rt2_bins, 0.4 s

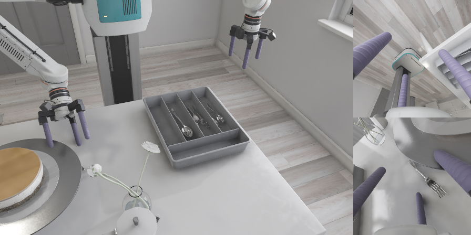R 671 -292 49, 82 7 -57, 23 -95 21, 116. L 499 440 153, 0 0 -100, 87 -50 0, 116. Camera 1377 -217 704, -71 29 -64, 35 94 3

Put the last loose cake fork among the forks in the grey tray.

0 119 149 125 126 158 128 0 128 128 128 128 128 128 0
